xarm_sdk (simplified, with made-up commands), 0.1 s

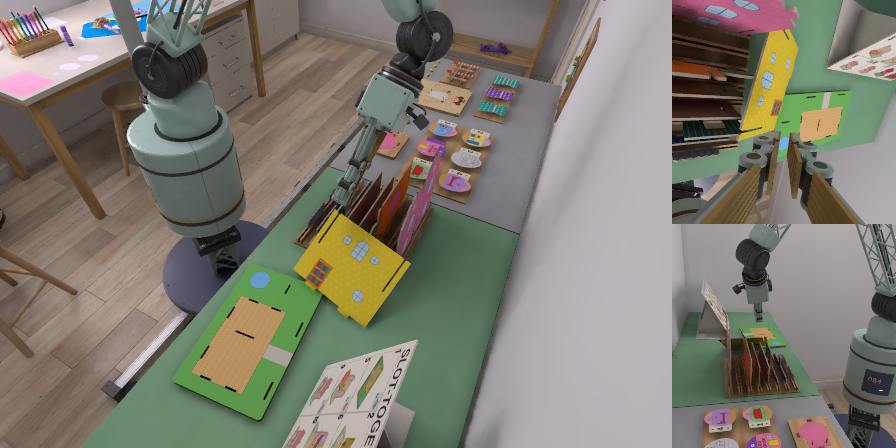R 213 -569 223, -58 -13 -81, -68 -47 56, 12. Base. Camera -133 -1080 790, 37 57 -73, 85 -52 2
arm.set_servo_cartesian([213.4, -569.2, 222.8, 145.2, 10.4, -62.9])
arm.set_gripper_position(58)
base.move(0.0, 0.0, 0.0)

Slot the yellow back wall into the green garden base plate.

arm.set_servo_cartesian([250.3, -559.2, 192.8, 134.7, 6.6, -65.4])
base.move(0.1, 0.1, 0.0)
